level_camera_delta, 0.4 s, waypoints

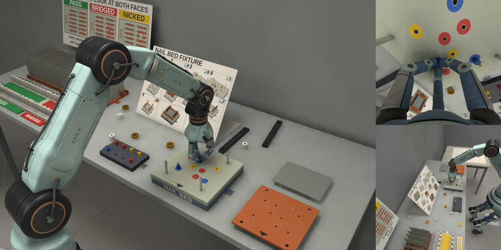R 10 797 973, 0 100 -1, -99 0 15, 6, tips 0 -12 146, 9 5 146, -9 5 146. Base. Camera 853, -2 56 83, 100 4 0

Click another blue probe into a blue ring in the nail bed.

R499509500500500501497t500515491i480488486m519489486
